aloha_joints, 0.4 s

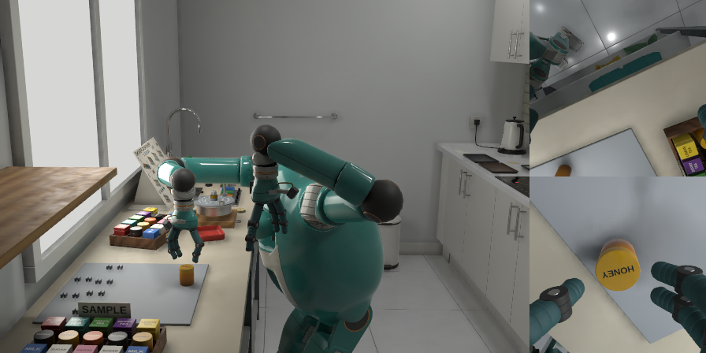R joints 103 41 -66 111 -86 96 -35, 392 -16 101, -1 0 -100, 61 -79 -1, 54, tips 0 -36 145, 12 35 147, -12 35 147. L joints 127 117 -71 129 -53 110 88, 267 359 272, -1 0 -100, 76 65 0, 126, tips 0 75 145, 12 -74 147, -12 -74 147. Torso joints 441. Base. Camera 697 1594 722, -32 -92 -23, -95 33 0
[2.224, 2.037, -1.247, 2.259, -0.920, 1.916, 1.532, 1.00, 0.000, 0.075, 0.145, 0.012, -0.074, 0.147, -0.012, -0.074, 0.147, 1.795, 0.718, -1.146, 1.939, -1.496, 1.676, -0.618, 0.43, 0.000, -0.036, 0.145, 0.012, 0.035, 0.147, -0.012, 0.035, 0.147, 0.441, 0.000, 0.000, 0.000]

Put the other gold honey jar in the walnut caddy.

[2.224, 2.037, -1.247, 2.259, -0.920, 1.916, 1.531, 1.00, 0.000, 0.075, 0.145, 0.012, -0.074, 0.147, -0.012, -0.074, 0.147, 1.749, 0.703, -1.181, 1.935, -1.549, 1.643, -0.612, 0.43, 0.000, -0.036, 0.145, 0.012, 0.035, 0.147, -0.012, 0.035, 0.147, 0.441, 0.000, 0.000, 0.000]
